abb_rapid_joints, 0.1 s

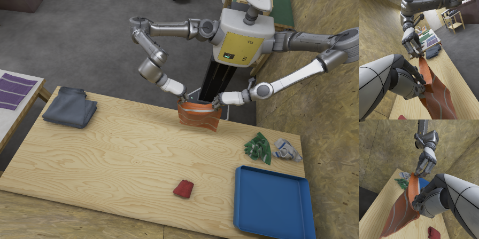R joints 59 86 -37 108 136 -67 -41, 555 -292 404, 0 26 -97, 20 95 25, 0, tips 19 49 132, 26 55 136, 7 60 135, -12 51 132. L joints 128 44 -126 114 50 12 69, 554 -104 403, 0 -27 -96, -22 94 -26, 0, tips 18 -46 133, 26 -58 135, 5 -57 136, -11 -52 131. Torso joints 772. Base. Camera 1028 -272 1150, -43 -1 -90, -18 98 8
T_ROB_R: MoveAbsJ [58.9,85.6,-36.9,107.8,136.2,-67.0,-41.3], vmax, fine, tool0;
T_ROB_R: g_MoveTo 0.0;
T_ROB_R: Set_thumb [18.5,49.4,132.4];
T_ROB_R: Set_index [26.0,54.8,135.7];
T_ROB_R: Set_middle [6.8,59.5,134.7];
T_ROB_R: Set_ring [-11.5,50.8,131.7];
T_ROB_L: MoveAbsJ [128.0,43.9,-125.7,113.7,50.2,11.9,69.0], vmax, fine, tool0;
T_ROB_L: g_MoveTo 0.0;
T_ROB_L: Set_thumb [17.8,-45.7,133.3];
T_ROB_L: Set_index [26.1,-58.1,135.2];
T_ROB_L: Set_middle [4.9,-56.5,135.5];
T_ROB_L: Set_ring [-11.1,-51.8,130.9];
Set_torso [771.7];
Set_base [0.0,0.0,0.0];

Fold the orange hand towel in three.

T_ROB_R: MoveAbsJ [58.8,85.6,-36.8,107.7,136.3,-67.0,-41.4], vmax, fine, tool0;
T_ROB_R: Set_thumb [23.5,86.3,109.4];
T_ROB_R: Set_index [19.0,29.7,122.3];
T_ROB_R: Set_middle [5.7,46.2,128.3];
T_ROB_R: Set_ring [-11.5,51.7,131.7];
T_ROB_L: MoveAbsJ [128.1,43.8,-125.8,113.6,50.3,12.0,69.1], vmax, fine, tool0;
T_ROB_L: Set_thumb [23.7,-86.2,108.8];
T_ROB_L: Set_index [19.7,-34.1,123.0];
T_ROB_L: Set_middle [5.4,-41.9,127.5];
T_ROB_L: Set_ring [-11.1,-52.1,130.9];
Set_base [10.8,-39.5,0.0];
